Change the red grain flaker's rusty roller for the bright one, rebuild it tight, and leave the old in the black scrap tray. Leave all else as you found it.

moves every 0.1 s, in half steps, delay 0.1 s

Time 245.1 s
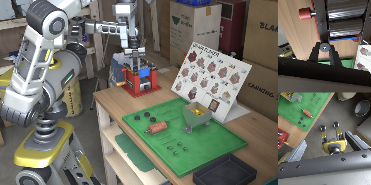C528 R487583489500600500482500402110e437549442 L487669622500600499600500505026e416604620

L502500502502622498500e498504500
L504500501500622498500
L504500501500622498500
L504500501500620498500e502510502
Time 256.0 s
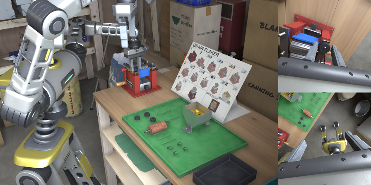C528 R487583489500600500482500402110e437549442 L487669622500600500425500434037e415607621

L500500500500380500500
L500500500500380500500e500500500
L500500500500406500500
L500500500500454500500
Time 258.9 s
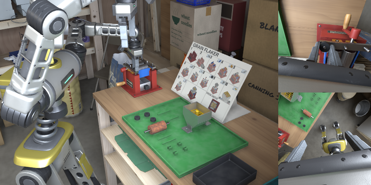C528 R487583489500600500482500402110e437549442 L487669622500600500464500593027e415608621

L500500498500500500515
hold
hold
hold
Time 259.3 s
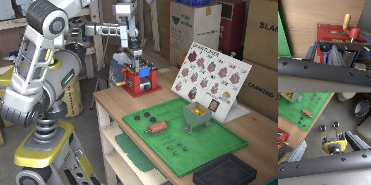C528 R487583489500600500482500402110e437549442 L487669622500600500465500594042e415608621

L500498502500498500500
L500488502500488500500
L500474498500476500500
L502456489500454500500
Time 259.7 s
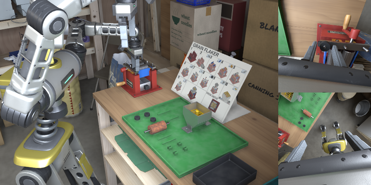C528 R487583489500600500482500402110e437549442 L487668622500600500460500591042e415608621

L504446477500434500500
L512460449500418500500e511504502
L517480420500408500500e525510504
L521502405498404500500e533512505
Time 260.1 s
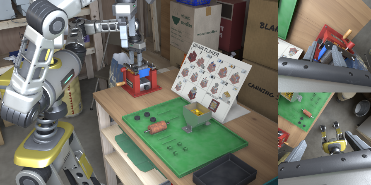C528 R487583489500600500482500402110e437549442 L489659614500600500420500560042e416607621

L520522403498402500500
L518536404500402500500
L519544406500402500500
L519550406498402500500
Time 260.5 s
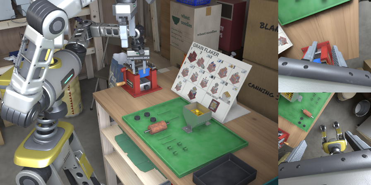C528 R487583489500600500482500402110e437549442 L493664594500600501400500493042e425610622

L521556405498400498500
L519558406500400498500
L519560408500400500500
L519564410498398500500
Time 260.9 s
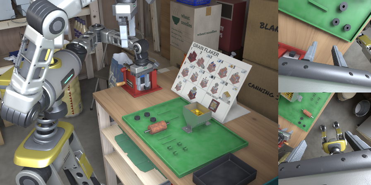C528 R487583489500600500482500402110e436549442 L497676573500600500430500429042e440615620

L516564426498404500500
L510562448500416500500
L505552471500438500500
L502536488500460498500
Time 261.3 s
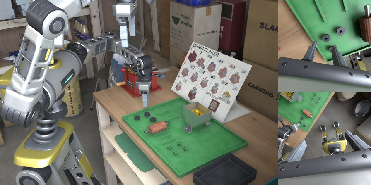C528 R487583489500600500482500402110e436549442 L500689559499600500488500401042e454624615

L502518498500480498500
L500506500
hold
hold
hold
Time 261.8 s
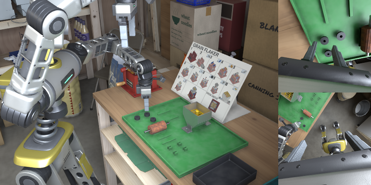C528 R487583489500600500482500402110e437549442 L500693559500600500501500400042e455626614

hold
L500510500
L500524500
L500540500
L500550500e509508494
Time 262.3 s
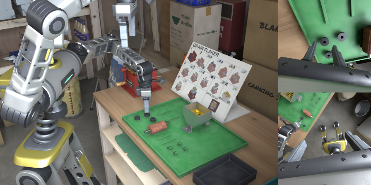C528 R487583489500600500482500402110e437549442 L500696559500600500501500400042e456626614

L500542500
L502526500
hold
L500504500
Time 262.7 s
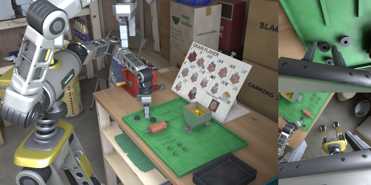C528 R487583489500600500482500402110e437549442 L500704559500600500501500400042e457628613

L500500500
hold
L500500500500500500460
L500500500500500500460
L500500500500500500472
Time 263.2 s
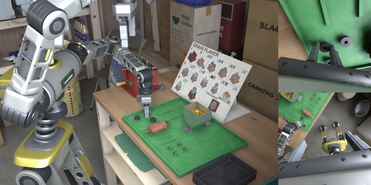C528 R487583489500600500482500402110e437549442 L500704559500600500501500400028e457628613

hold
L500498500500498500500
L500488500500492500500
L500472502500480500500
L501448504500462502500
L500428512500446502500
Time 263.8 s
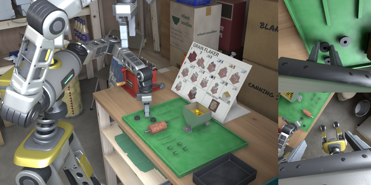C528 R487583489500600500482500402110e437549442 L500701559500600500508500400028e457628614

L498418539500428500500
L497418567500414500500
L496424588500412502500
L496432600500412502500
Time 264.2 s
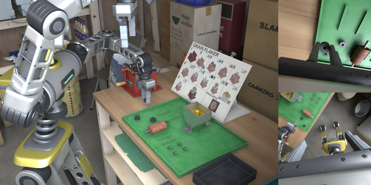C528 R487583489500600500482500402110e437549442 L500685567501600500555499417028e449621618

L497436604500412500500
L495438604500414500500
L495442606500414502500
L496450610502412502500
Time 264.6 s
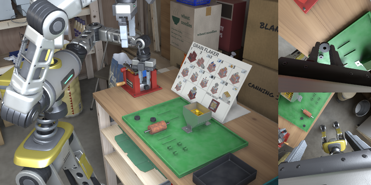C528 R487583489500600500482500402110e437549442 L499670588500600499595500468028e435612621

L497460614502410500500e466492502
L495470618502410500500
L496482620500412500500
L496490622500412500500
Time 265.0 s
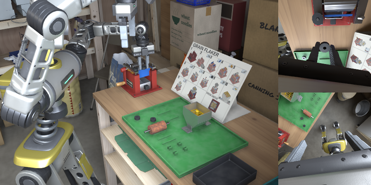C528 R487583489500600500482500402110e437550442 L498661613500600500594500533028e427610622

L496494622502412500500
L496498622502414502500
L497502618502418502500
L496502610502422500500
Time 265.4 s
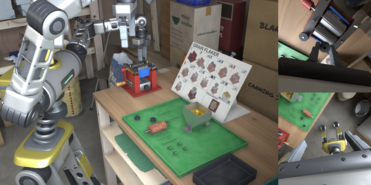C528 R487583489500600500482500402110e437550442 L497660639500600499555501584028e428609622

L497506594502432500500
L500508573502446500500
L501512544502462502500
L500514522502474502500
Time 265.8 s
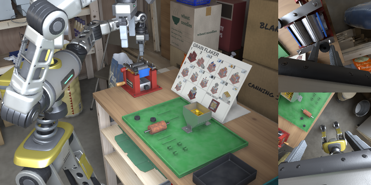C528 R487583489500600500482500402110e436549442 L497660659500600499507501600028e436612621

L502510510502488500500
hold
hold
hold
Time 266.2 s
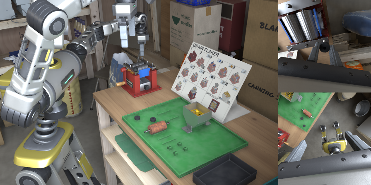C528 R487583489500600500482500402110e437550442 L497662662500600500495500600028e438613621

L500504498
L500508498
L500518498
L500528500
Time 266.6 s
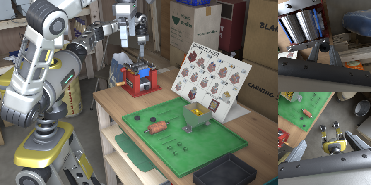C528 R487583489500600500482500402110e437550442 L497664662500600500495500600028e438613621

L500526500
L500526500500508500500
L500526500500548502500
L498508500500590502500
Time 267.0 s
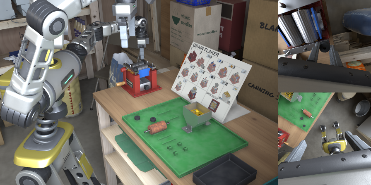C528 R487583489500600500482500402110e437549442 L497668662501600500501500600028e437613621

L498504498500612502500
L498504500500616502500
L498504500500618502500
L498504500500618502500
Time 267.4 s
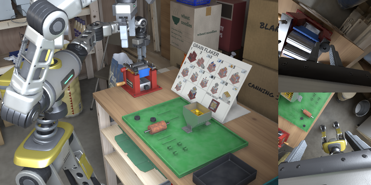C528 R487583489500600500482500402110e437550442 L497668662500600500572500569028e437613621

L500504500500618502500
L500504500500618500500
L500504500502618500500
L500504502502618500500
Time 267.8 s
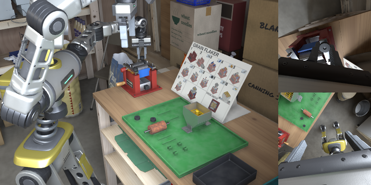C528 R487583489500600500482500402110e437550442 L497668662500600500600500490028e437613621

L502504502500618500500
L502504500500616500500
L502504500500616500500
Re500498500 L502504500500618500500e500508500
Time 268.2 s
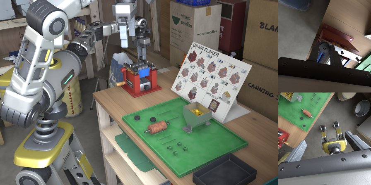C528 R487583489500600500482500402110e437550442 L496668662500600500558500419028e437613621

L502504500500618500500
L504504499500618500500
L504504497500618500500
L504504497500618500500
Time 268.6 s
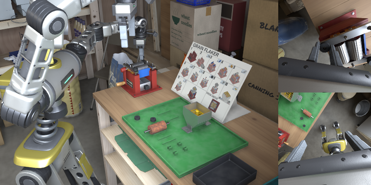C528 R487583489500600500482500402110e437549442 L496668662500600500477500403028e437614621

L504504497500618500500
L504504497500618500500
L501504496500620500500
L501504496500620500500
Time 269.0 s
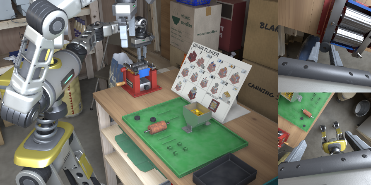C528 R487583489500600500482500402110e436549442 L496668662500600500411500454028e437613621

L501504496500618500500
L501504496500618500500
L501504496500618500500
L499504496498610500500
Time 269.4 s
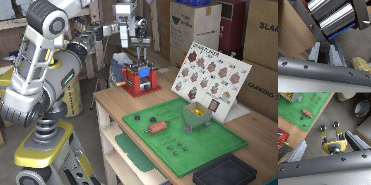C528 R487583489500600500482500402110e437549442 L497669662500600501407500537028e437613621

L499504496498570500500
L499504496498528502500
hold
hold
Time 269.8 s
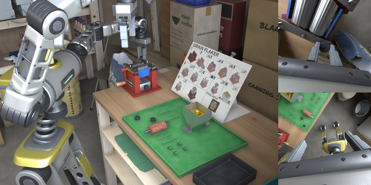C528 R487583489500600500482500402110e436549442 L497669662500600500430500571027e437613621

L499504496500500500510
hold
hold
hold
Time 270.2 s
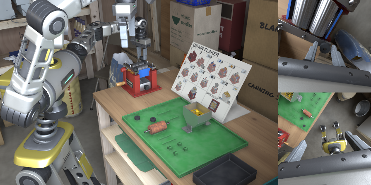C528 R487583489500600500482500402110e436549442 L497669662500600501430500572037e437613621

L500500500498492500500
L500500500498452500500
L500500500500406500500
L500498500500382500500
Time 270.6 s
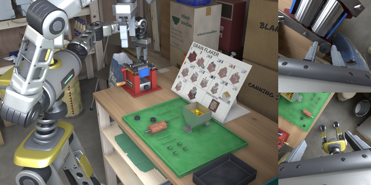C528 R487583489500600500482500402110e436549442 L496669662500600500415500553037e437613621

L500498500500378500500
L500500500500378500500e500506502
L500500500500380500500
L500500500500380500500
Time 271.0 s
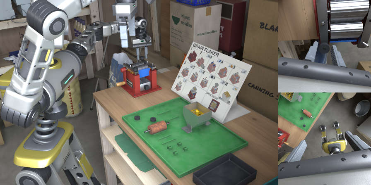C528 R487583489500600500482500402110e437550442 L496669662500600500406500467037e437613621

L500500500500378500500
L500500500500378500500
L500500500500378500500
L500500500500378500500
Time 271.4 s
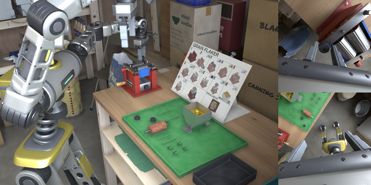C528 R487583489500600500482500402110e437550442 L496669662500600500467500406037e437613621

L500498500500378500500
L500498500500378500500
L500500500500380500500
L500500500500380500500
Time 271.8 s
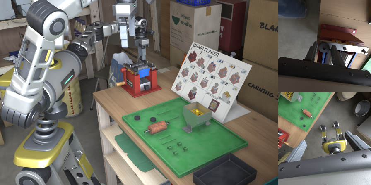C528 R487583489500600500482500402110e437550442 L496669662500600500553500415037e437613621

L500500500500378500500
L500500500500378500500
Re500498500 L500500500500378500500e500506500
L500500500500378500500
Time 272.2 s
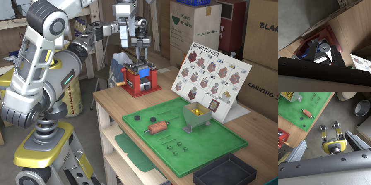C528 R487583489500600500482500402110e437550442 L496669662500600500599500488037e437613621

L502498500500380500500
L500500500500380502500
L500500500500378500500
L500500500500378500500
